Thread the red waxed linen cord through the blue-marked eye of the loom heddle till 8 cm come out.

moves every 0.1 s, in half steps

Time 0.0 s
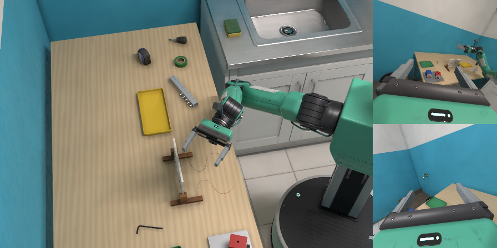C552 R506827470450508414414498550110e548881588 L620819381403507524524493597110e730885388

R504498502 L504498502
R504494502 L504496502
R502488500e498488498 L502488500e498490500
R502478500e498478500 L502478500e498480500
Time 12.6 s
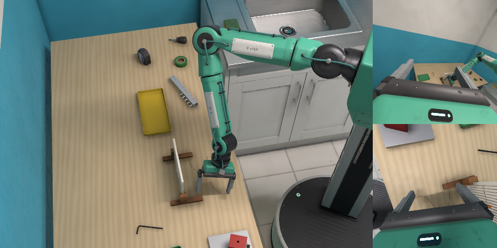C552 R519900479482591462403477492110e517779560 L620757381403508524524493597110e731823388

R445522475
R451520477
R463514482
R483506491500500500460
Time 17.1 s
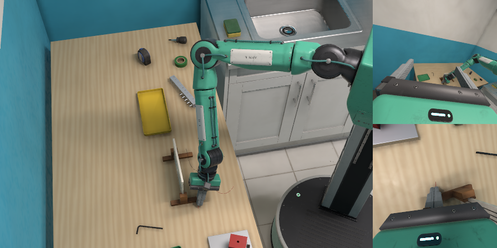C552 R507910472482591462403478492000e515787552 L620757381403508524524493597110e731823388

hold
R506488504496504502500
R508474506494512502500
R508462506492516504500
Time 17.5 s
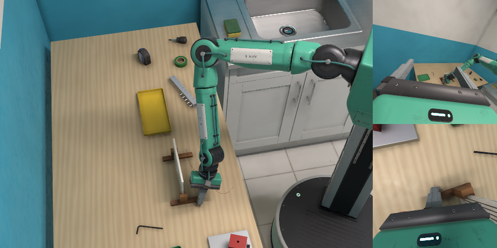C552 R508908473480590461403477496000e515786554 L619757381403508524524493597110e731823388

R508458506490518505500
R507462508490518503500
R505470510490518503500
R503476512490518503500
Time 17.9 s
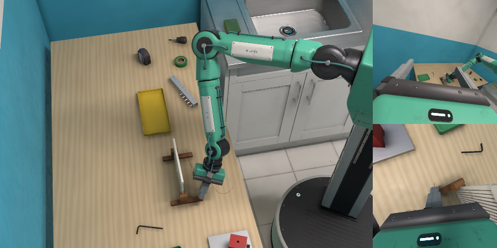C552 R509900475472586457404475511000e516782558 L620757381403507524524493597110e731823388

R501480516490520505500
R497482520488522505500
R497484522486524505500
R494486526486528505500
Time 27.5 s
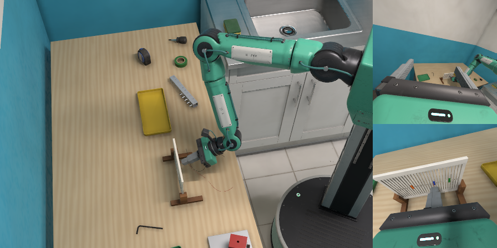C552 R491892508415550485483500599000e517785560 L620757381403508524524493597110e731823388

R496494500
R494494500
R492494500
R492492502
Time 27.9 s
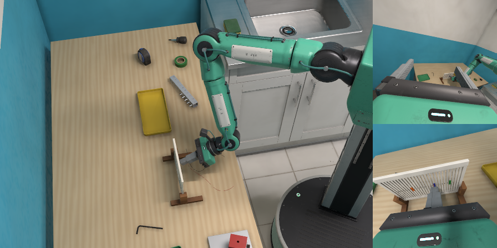C552 R489892508415550485483500599000e517785560 L620757381403508524524493597110e731823388

R496494502
R500496500
R502496500500500500520
hold
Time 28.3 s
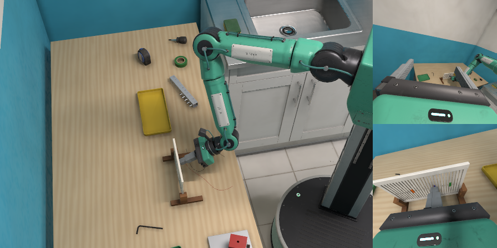C552 R489891508415550485483500599006e517784560 L620757381403508524524493597110e731823388

R502498502
hold
hold
hold
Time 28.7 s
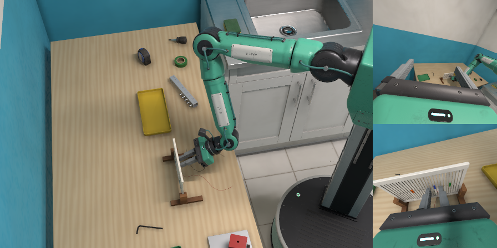C552 R488891508415550485483500599020e517784560 L620757381403508524524493597110e731823388

hold
R506482500501500490516
R510466503503500478500
R512454503506500470500
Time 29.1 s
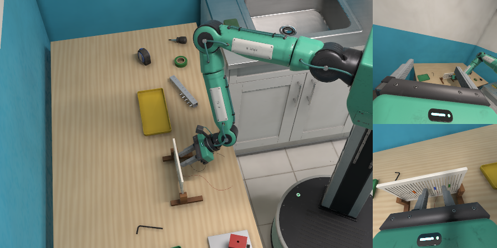C552 R490887508421559487483500599036e518778563 L619757381403508524524493597110e731823388

R514448501506500466500
R510446503506500464500e522424541
R504446502506500464500e526434540
R500450500506500462500e526440538
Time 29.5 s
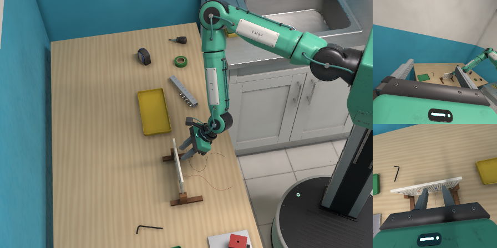C552 R491876508439579490483499599036e522762571 L620757381403507524524493597110e731823388

R498454500504500462500
R488466497504500464500
R476480497506500464500
R468492494506500462500
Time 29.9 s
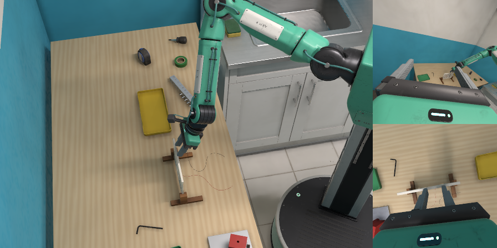C552 R486870507462592494483499599036e525754575 L620757381403508524524493597110e731823388

R466500494506500462500
R472510494506500462500
R480520497504500462500
R492536500504500462500
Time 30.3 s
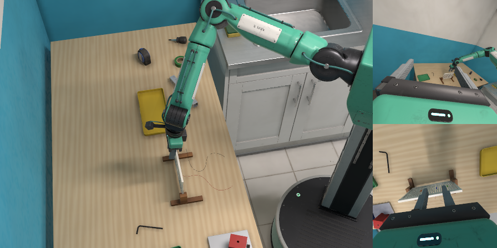C552 R480874506490599498483500599036e522759571 L620757381403508524524493597110e731823388

R504548500506500464500
R510546501506500470500
R508536500503500478500
R506518502501500488500
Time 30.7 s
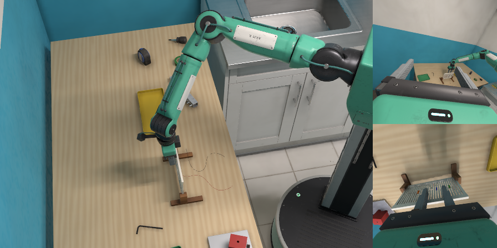C552 R481883506510599501483500599036e519770565 L619757381403508524524493597110e731823388

R504504502
R504498502
hold
R504500502500500500484
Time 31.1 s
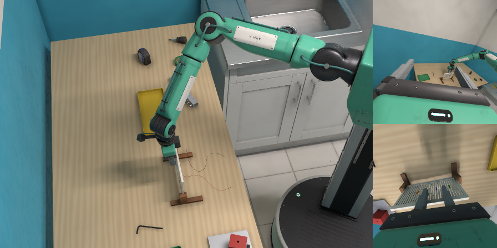C552 R481883506511599501483500599036e518770565 L620757381403508524524493597110e731823388

R504510502
R508522504
R510528505
R508528504
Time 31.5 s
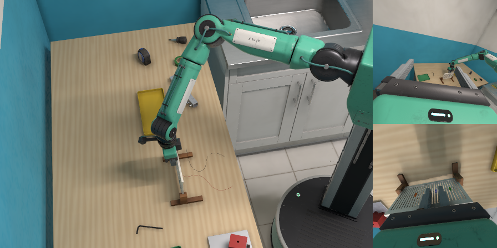C552 R482888507511599501483500599020e518772564 L620757381403508524524493597110e731823388

R506522504
R504516502
R504506500
hold
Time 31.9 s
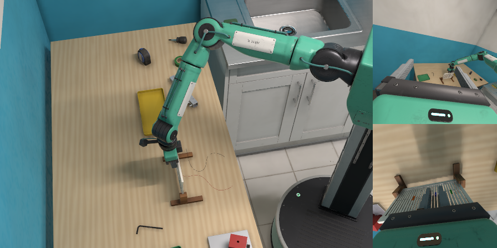C552 R483892507511599501483500599020e518775563 L620757381403508524524493597110e731823388

hold
hold
R502498502500500502480
hold
hold
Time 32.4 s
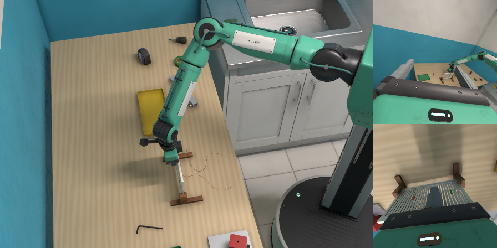C552 R483892507510599501483500599000e518774563 L620757381403508524524493597110e731823388

hold
R498494500500500502500
R490492499500500508500
R482492497497500514500
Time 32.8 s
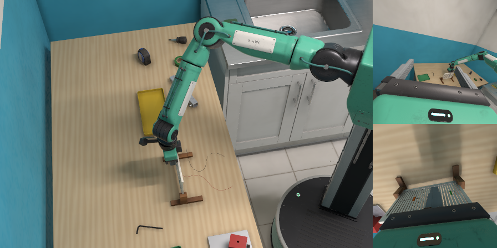C552 R481891507506600501483500599000e518774563 L620757381403508524524493597110e731823388

R476492497497500520500
R468496496497500524500
R458504493496500528500
R452508493496500530500
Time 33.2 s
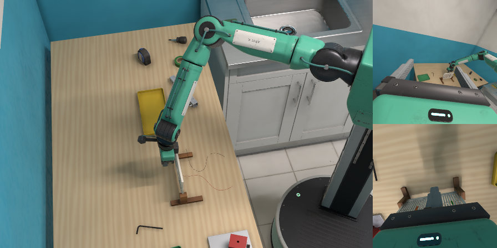C552 R473892505488599498483500599000e518773563 L620757381403508524524493597110e731823388

R452508493494500530500
R458506493494500526500
R466504494497500522500
R478500497497500514500
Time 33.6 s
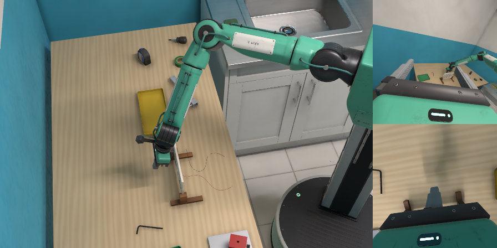C552 R464894504471596495483500599000e517776562 L620757381403508524524493597110e731823388

R492498500500500506500
hold
hold
hold
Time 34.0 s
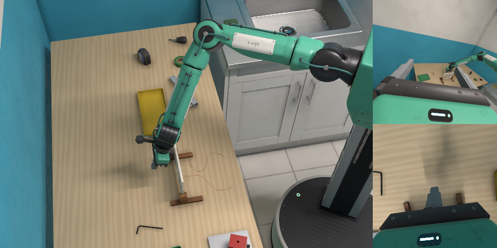C552 R463894504470595495483500599000e517776562 L620757381403508524524493597110e731823388

R504498502500500502520
hold
hold
R502496500
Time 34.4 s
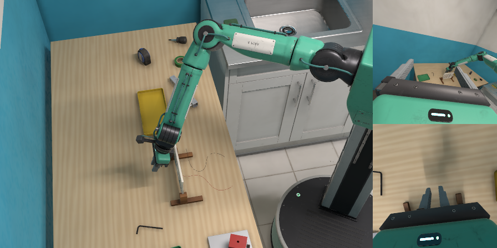C552 R463894504469595495483500599020e517776562 L620757381403508524524493597110e731823388

R504482500500500500540
R506456500498500502540
R510432503498500502540
R512414503500500504500
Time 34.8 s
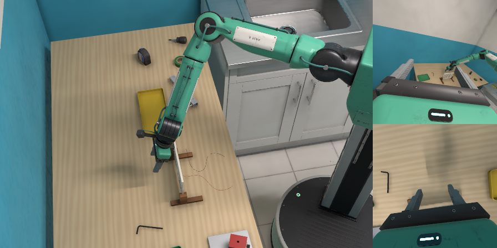C552 R464884504468595494483500599078e518770565 L620757381403508524524493597110e731823388

R512414503
R510428503500500502500
R506454500500500502500
R504478500
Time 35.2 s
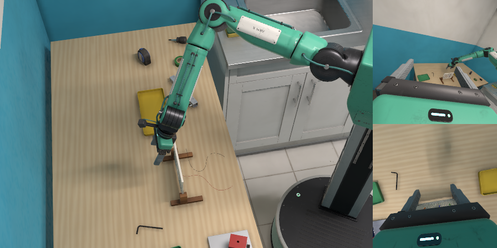C552 R466871504466594494483500599080e521760570 L620757381403507524524493597110e731823388

hold
hold
hold
R532496506498500506460e507494512
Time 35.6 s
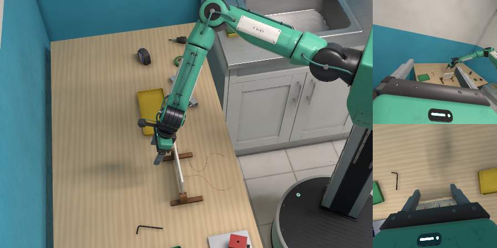C552 R466871504466594494483500599079e521760570 L619757381403508524524493597110e731823388

R562494510497500510500e511478515
R581492513497500514500e513472515
R589494515499500516500e513476517
R585498513499500518500
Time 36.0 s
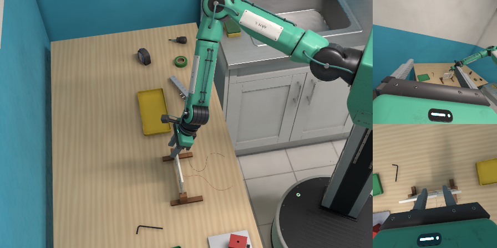C552 R483870507456589493483500599040e525754574 L620757381403507524524493597110e731823388

R573506512497500520500
R557520512496500526500
R544532509494500532500
R534538504494500534500
